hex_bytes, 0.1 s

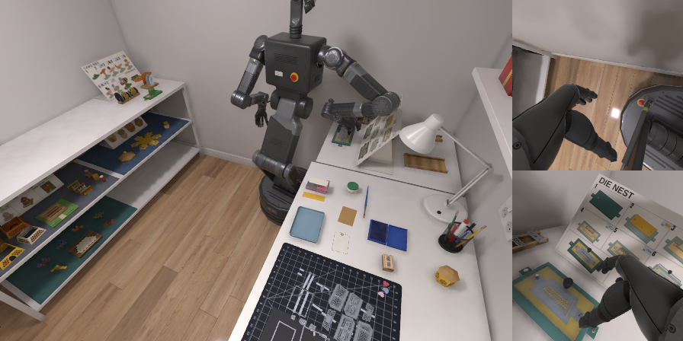R 503 856 1280, 23 95 23, 97 -19 -17, 94, tips 15 -8 124, 23 101 125, 7 102 125, -10 40 66, -21 39 59. L -1 1022 1655, 16 85 -51, 39 -53 -75, 96, tips 15 12 123, 21 -106 124, 4 -106 125, -13 -107 122, -28 -104 102. Base. Camera 1710, -4 67 74, 100 6 0

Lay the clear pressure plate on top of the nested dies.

7F88047F980080080005C800800800800800800800800800800800800800800800800800800800800800000800800800800800800800800800800800800800800800800800800
